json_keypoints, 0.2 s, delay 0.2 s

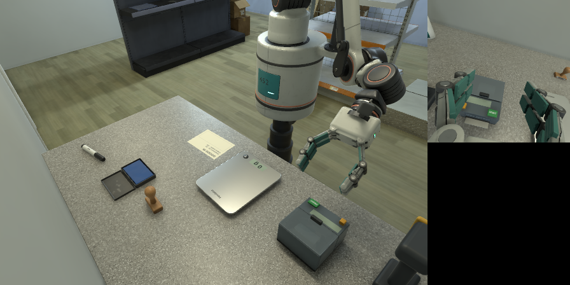R 574 543 181, 84 4 -54, 5 -100 0, 92. Camera 1007 738 625, -47 -63 -62, -77 63 -7
{"arm": {"points": [472.9, 538.3, 245.5, 571.2, 599.1, 181.0, 577.0, 487.4, 181.4]}}

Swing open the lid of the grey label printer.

{"arm": {"points": [459.6, 560.2, 240.3, 557.3, 622.9, 176.7, 565.0, 511.3, 176.8]}}
